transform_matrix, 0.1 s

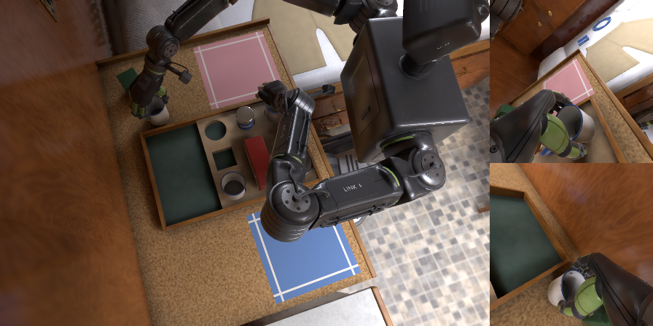R 652 -100 69, -2 -1 -100, 77 64 -2, 59, tips 15 12 125, 21 83 125, 4 87 125, -13 82 121, -28 83 109. L 289 -78 67, 0 -1 -100, -32 95 -1, 79, tips 15 0 124, 21 -94 126, 4 -94 126, -12 -94 122, -28 -95 107. Base. Camera 428 395 969, -3 -32 -95, -100 9 0
right matrix: -0.642 0.767 -0.017 0.652 0.767 0.641 -0.014 -0.100 0.000 -0.022 -1.000 0.069; gripper: 0.059; thumb: 0.015 0.012 0.125; index: 0.021 0.083 0.125; middle: 0.004 0.087 0.125; ring: -0.013 0.082 0.121; little: -0.028 0.083 0.109
left matrix: -0.946 -0.325 0.002 0.289 -0.325 0.946 -0.005 -0.078 0.000 -0.006 -1.000 0.067; gripper: 0.079; thumb: 0.015 0.000 0.124; index: 0.021 -0.094 0.126; middle: 0.004 -0.094 0.126; ring: -0.012 -0.094 0.122; little: -0.028 -0.095 0.107
base: 0.000 0.000 0.000

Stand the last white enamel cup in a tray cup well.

right matrix: -0.641 0.767 -0.017 0.652 0.767 0.641 -0.014 -0.100 0.000 -0.022 -1.000 0.069; gripper: 0.043; thumb: 0.016 0.030 0.123; index: 0.021 0.069 0.124; middle: 0.004 0.081 0.125; ring: -0.013 0.079 0.121; little: -0.028 0.081 0.109
left matrix: -0.946 -0.325 0.001 0.289 -0.325 0.946 -0.005 -0.077 0.000 -0.005 -1.000 0.068; index: 0.022 -0.094 0.125; little: -0.028 -0.096 0.107
